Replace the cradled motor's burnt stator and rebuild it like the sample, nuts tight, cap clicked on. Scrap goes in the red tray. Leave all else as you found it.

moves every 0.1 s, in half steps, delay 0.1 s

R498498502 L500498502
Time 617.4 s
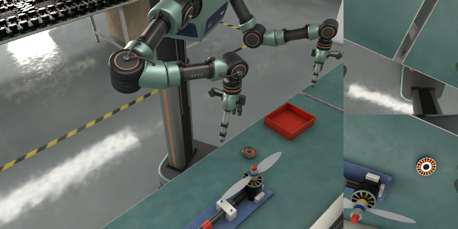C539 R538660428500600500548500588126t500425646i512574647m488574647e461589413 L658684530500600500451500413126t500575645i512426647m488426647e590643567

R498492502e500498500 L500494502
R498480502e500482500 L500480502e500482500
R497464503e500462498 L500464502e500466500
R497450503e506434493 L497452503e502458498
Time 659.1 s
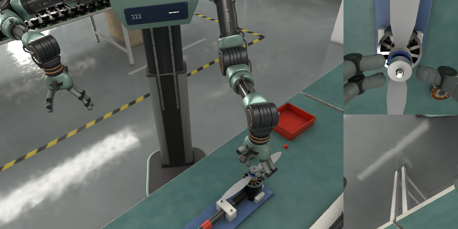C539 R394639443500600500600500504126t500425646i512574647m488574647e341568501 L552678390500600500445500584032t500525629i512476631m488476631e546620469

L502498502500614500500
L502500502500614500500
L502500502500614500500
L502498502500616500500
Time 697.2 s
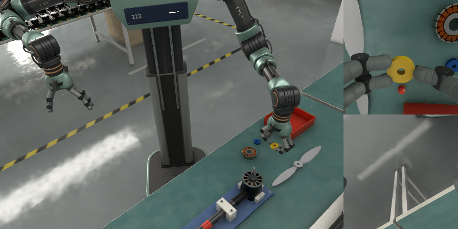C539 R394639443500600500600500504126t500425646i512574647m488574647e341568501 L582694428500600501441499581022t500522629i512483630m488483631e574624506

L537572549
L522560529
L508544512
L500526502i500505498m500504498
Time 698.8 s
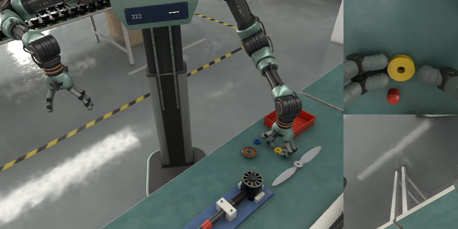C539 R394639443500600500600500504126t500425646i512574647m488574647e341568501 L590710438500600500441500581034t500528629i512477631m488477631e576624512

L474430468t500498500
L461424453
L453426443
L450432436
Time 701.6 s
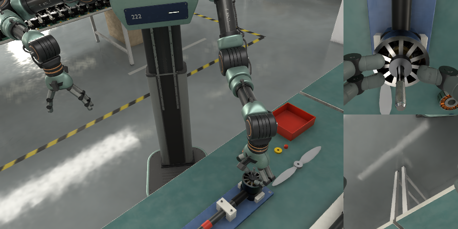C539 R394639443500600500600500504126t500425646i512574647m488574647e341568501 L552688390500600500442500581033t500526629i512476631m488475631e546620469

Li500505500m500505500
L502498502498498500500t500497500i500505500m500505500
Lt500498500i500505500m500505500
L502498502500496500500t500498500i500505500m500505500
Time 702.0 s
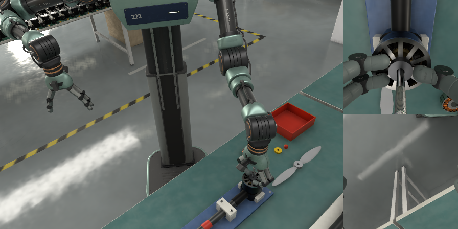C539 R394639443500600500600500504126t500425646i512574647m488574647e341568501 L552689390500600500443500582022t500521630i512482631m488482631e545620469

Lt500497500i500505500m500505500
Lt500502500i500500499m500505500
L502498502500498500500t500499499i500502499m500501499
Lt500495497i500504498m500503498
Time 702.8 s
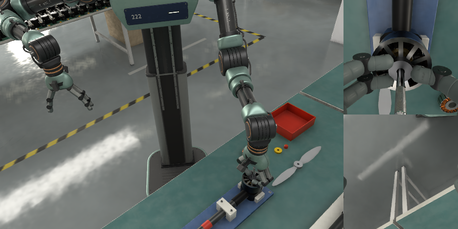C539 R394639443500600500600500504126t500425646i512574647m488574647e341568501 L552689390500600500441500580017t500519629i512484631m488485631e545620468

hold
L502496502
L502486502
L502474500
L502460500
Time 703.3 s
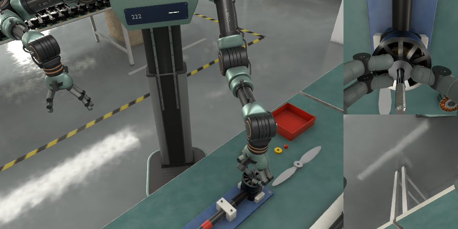C539 R394639443500600500600500504126t500425646i512574647m488574647e341568501 L552687389500600500441500580017t500519629i512484631m488485631e546620469

L502450502
L502444502i500507497m500506497
L502442502
L502438502t500493497i500508496
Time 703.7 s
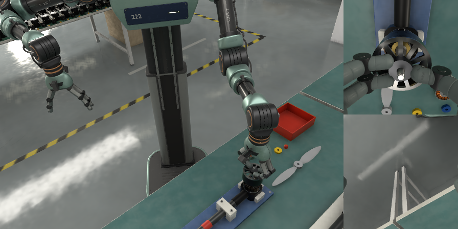C539 R394639443500600500600500504126t500425646i512574647m488574647e341568501 L552676390500600500441500580017t500519629i512485631m488486631e546620469

L502436502t500492496m500507496
L502432502t500491496i500509495
L501434506m500508496
L496450520
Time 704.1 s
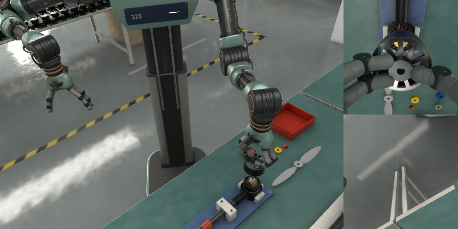C539 R394639443500600500600500504126t500425646i512574647m488574647e341568501 L552663390500600500441500580017t500519629i512485631m488486631e547620468

L492468537
L487500563
L481524580
L480546586
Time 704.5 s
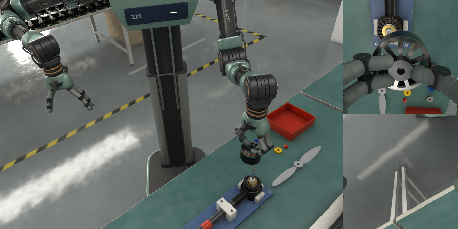C539 R394639443500600500600500504126t500425646i512574647m488574647e341568501 L550661399500600500441500580017t500519629i512485631m488486631e546623474

L480562584
L482572576
L485578568
L487586559
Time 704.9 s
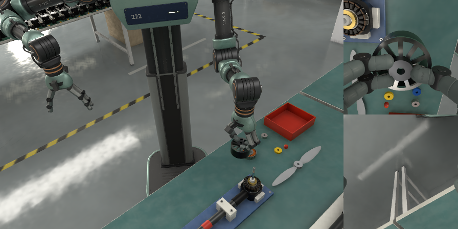C539 R394639443500600500600500504126t500425646i512574647m488574647e341568501 L545674416500600500440500580017t500519629i512485631m488486631e542630492

L490592549
L492592535
L495586523
L499568512
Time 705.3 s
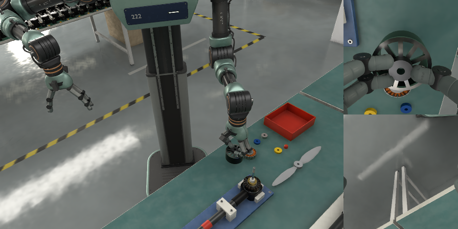C539 R394639443500600500600500504126t500425646i512574647m488574647e341568501 L543696425500600500440500580017t500519629i512485631m488486631e539633504

L501542504
L502522502
L500510502
hold
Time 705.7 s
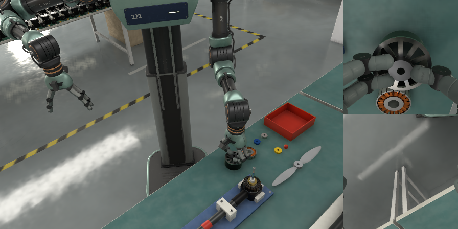C539 R394639443500600500600500504126t500425646i512574647m488574647e341568501 L543703425500600500440500580017t500519629i512485631m488486631e539633504

L502500502
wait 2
Lt500494497i500507497m500506497
Lt500498499i500502499m500502499
L502500500500502502500t500501500i500499500m500499500
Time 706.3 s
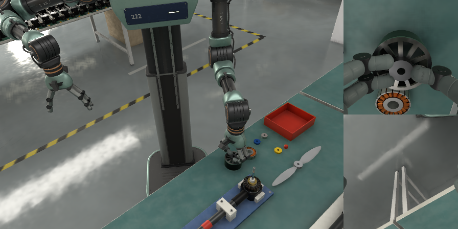C539 R394639443500600500600500504126t500425646i512574647m488574647e341568501 L543703425500600500440500580017t500519630i512485631m488486631e539633504

L502498500t500502500i500498500m500498500
Lt500503500i500496500m500496500
L502494502500506500500t500500499i500500499m500499500
L502482502500528500500t500504500i500495500m500495500
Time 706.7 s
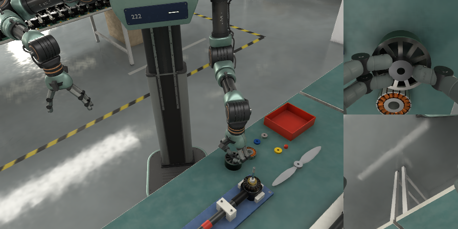C539 R394639443500600500600500504126t500425646i512574647m488574647e341568501 L543703425500600500441500581022t500522630i512482631m488484631e540633504

L502468498500554500500t500507500i500491500m500490500
L505452485500580500500t500506500
L511438468500596500500i500494500
L514434454500600500500
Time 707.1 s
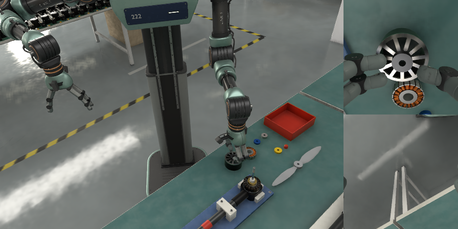C539 R394639443500600500600500504126t500425646i512574647m488574647e341568501 L543695423500600500482500598036t500527629i512475631m488475631e540632501

L516436446500602500500
L516440444500602500500
L517440442500604500500
L517444438500604500500
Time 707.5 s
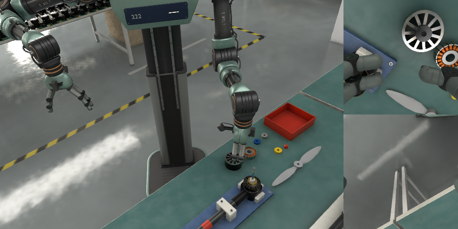C539 R394639443500600500600500504126t500425646i512574647m488574647e341568501 L546684413500600500545500589038t500528629i512473631m488473631e542631492

L517450438500602500500
L518454434500604500500
L519464432500604500500
L516486446500602500500
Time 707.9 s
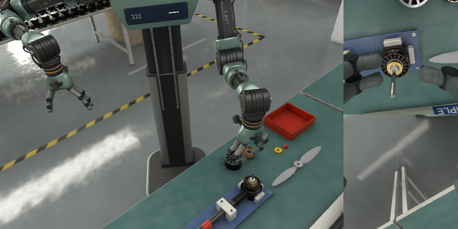C539 R394639443500600500600500504126t500425646i512574647m488574647e341568501 L549673399500600500594500534038t500528629i512473631m488473631e545625478

L512510462500602500500
L508536481500604502500
L503552495500602502500
L502558502498604500500
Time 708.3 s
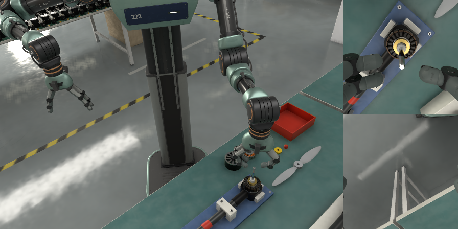C539 R394639443500600500600500504126t500425646i512574647m488574647e341568501 L552674390500600501592500462038t500528629i512473631m488473631e546620469

L502550502498600500500
L501540504500592500500
L500528502500576500500
L500514502498544500500
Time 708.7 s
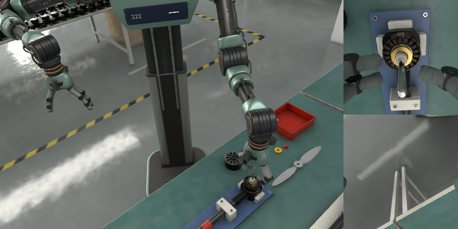C539 R394639443500600500600500504126t500425646i512574647m488574647e341568501 L552686390500600501539501408038t500528629i512473631m488473631e545620469

hold
hold
hold
hold
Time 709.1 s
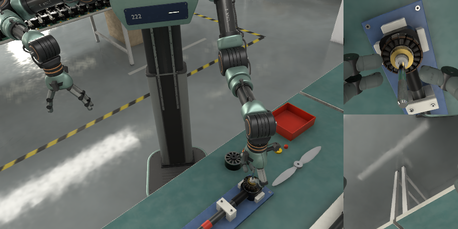C539 R394639443500600500600500504126t500425646i512574647m488574647e341568501 L552687390501600500526500404038t500528629i512473631m488473631e545620469

L502512500500504502500
L502526500500506502500
L504532501500500500500
L502530502500496500500t500494500i500505499m500505499
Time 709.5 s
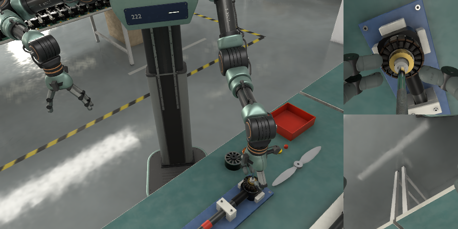C539 R394639443500600500600500504126t500425646i512574647m488574647e341568501 L552691390500600500524500403038t500528629i512473631m488473631e546620468

L500518502t500493500
Li500505500m500505500
Li500505500m500505500
L502498502500502500500t500503500i500505500m500505500
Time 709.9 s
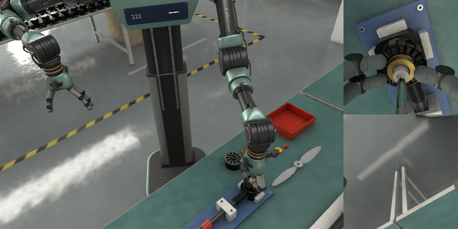C539 R394639443500600500600500504126t500425646i512574647m488574647e341568501 L552694390500600500526500403027t500522629i512478631m488478631e545619467

Lt500504500i500505500m500505500
L502498502500502500500i500505500m500505500
L502498502500502500500i500505500m500505500
L502498502500502500500i500502500m500501500
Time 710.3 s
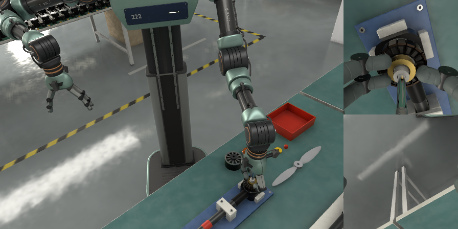C539 R394639443500600500600500504126t500425646i512574647m488574647e341568501 L552694390500600500524500403026t500526630i512483631m488483631e545619467

Lt500493498i500503498m500503498
Lt500485494i500508495m500508495
Lt500480490i500514492m500514492
Lt500481490i500516491m500516491
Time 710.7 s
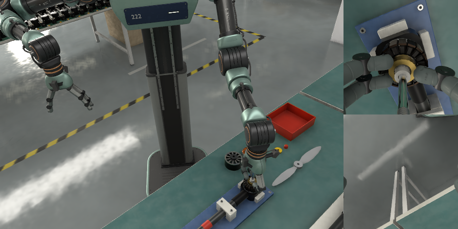C539 R394639443500600500600500504126t500425646i512574647m488574647e341568501 L552694390500600501524501403021t500522629i512484630m488484630e545619467

L502498500500496500500t500480489i500518490m500518490
L502498500500468500500
L502498500498436500500
L502498502498410500500m500519489
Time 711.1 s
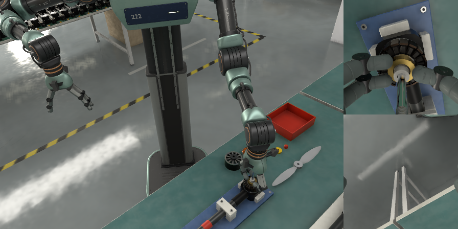C539 R394639443500600500600500504126t500425646i512574647m488574647e341568501 L552694390500600500545500411020t500521629i512484631m488483631e545619467

L502498502500394500500
L504498501500386500500
L503498503500386500500
L503498503500386500500
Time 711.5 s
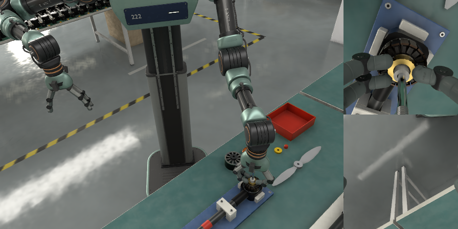C539 R394639443500600500600500504126t500425646i512574647m488574647e341568501 L551694390500600500592500460020t500521629i512484631m488484631e545619467

L503500503500386500500
L503498503500386500500
L503498503500386500500
L503498505500384500500
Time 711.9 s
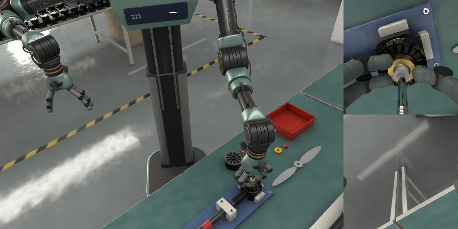C539 R394639443500600500600500504126t500425646i512574647m488574647e341568501 L551694389500600500592500540020t500521629i512484631m488484631e545619467

L503498505500386500500
L503500505500386500500
L503500505500388500500
L503498507500386500500
